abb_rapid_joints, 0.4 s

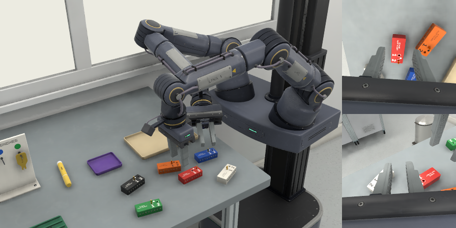R joints 12 64 58 109 31 -28 85, 506 155 101, 53 76 -38, 82 -57 -1, 22. L joints -12 55 -4 47 -16 88 7, 612 149 94, -11 1 -99, -9 -100 0, 44. Torso joints 410. Camera 1216 872 784, -54 -67 -50, -77 64 -3
T_ROB_R: MoveAbsJ [12.2,64.2,57.7,109.5,31.5,-28.2,85.2], vmax, fine, tool0;
T_ROB_R: g_MoveTo 21.8;
T_ROB_L: MoveAbsJ [-12.0,55.2,-4.2,47.0,-15.9,87.7,7.4], vmax, fine, tool0;
T_ROB_L: g_MoveTo 43.9;
Set_torso [410.3];

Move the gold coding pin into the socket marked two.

Stop;
